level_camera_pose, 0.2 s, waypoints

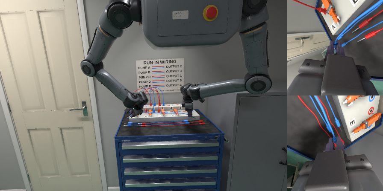R 312 385 965, 21 93 30, 27 -35 90, 13. L -98 372 981, -36 71 61, 41 71 -58, 13. Base. Camera 463, -1 23 97, 100 5 0
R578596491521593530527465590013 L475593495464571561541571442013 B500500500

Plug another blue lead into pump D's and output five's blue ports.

R579594494514591540538458582000 L478591498476565572554570454000
